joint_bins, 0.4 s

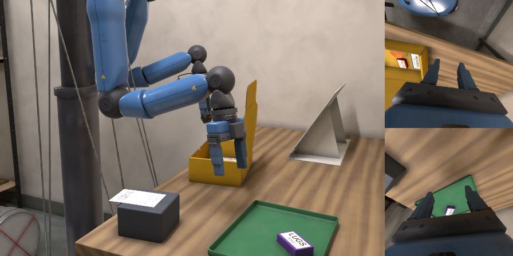R joints 13 -5 115 -5 -100 26, 426 -315 125, 16 -13 -98, 64 77 0, 75. L joints 7 -26 139 2 -104 -14, 301 233 163, 18 -2 -98, 14 99 1, 44. Torso joints 770. Base. Camera 464 -1290 454, -14 96 -23, 99 14 1

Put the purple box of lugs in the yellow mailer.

151 174 73 125 137 141 204 128 128 128 128 128 128 118 128 128 128 128
